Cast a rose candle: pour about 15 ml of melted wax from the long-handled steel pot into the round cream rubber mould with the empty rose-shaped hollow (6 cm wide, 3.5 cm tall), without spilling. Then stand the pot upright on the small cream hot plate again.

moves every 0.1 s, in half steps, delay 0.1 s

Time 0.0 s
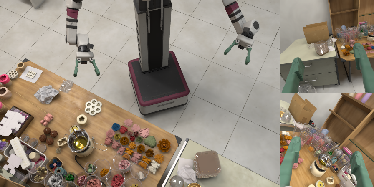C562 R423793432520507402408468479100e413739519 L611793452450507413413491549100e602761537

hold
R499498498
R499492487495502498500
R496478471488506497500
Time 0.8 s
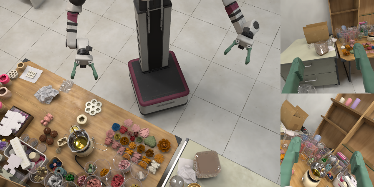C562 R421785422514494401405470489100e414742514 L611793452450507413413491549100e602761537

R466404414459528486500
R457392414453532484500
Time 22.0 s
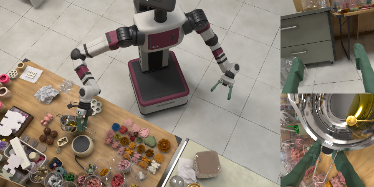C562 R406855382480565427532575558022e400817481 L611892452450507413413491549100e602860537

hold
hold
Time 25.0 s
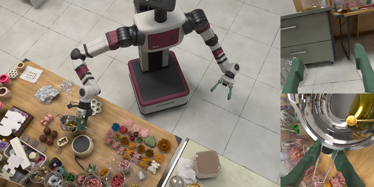C562 R406855382480565427532575558022e400817481 L611892452450507413413491549100e602860537

hold
hold
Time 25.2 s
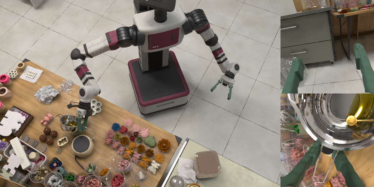C562 R406855382480565427532575558022e400817481 L611892452450507413413491549100e602860537

hold
hold
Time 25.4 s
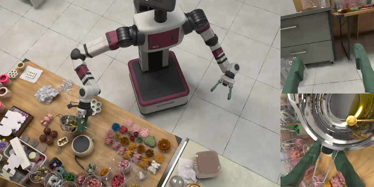C562 R406855382480565427532575558022e400817481 L611892452450507413413491549100e602860537

hold
hold
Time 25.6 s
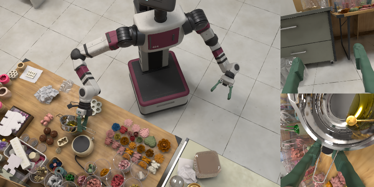C562 R406855382480565427532575558022e400817481 L611892452450507413413491549100e602860537

hold
hold
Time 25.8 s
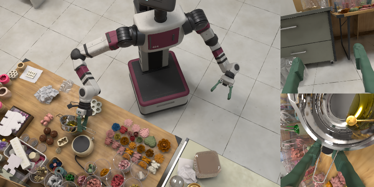C562 R406855382480565427532575558022e400817481 L611892452450507413413491549100e602860537

hold
hold
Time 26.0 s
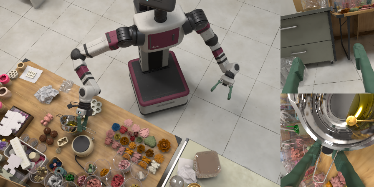C562 R406855382480565427532575558022e400817481 L611892452450507413413491549100e602860537

hold
hold
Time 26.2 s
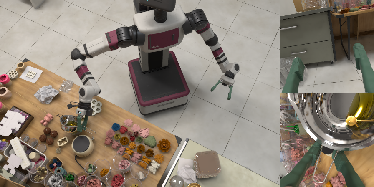C562 R406855382480565427532575558022e400817481 L611892452450507413413491549100e602860537

hold
hold
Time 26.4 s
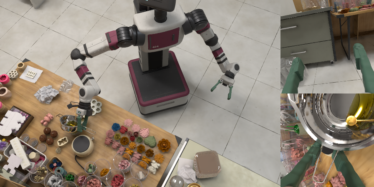C562 R406855382480565427532575558022e400817481 L611892452450507413413491549100e602860537

hold
hold
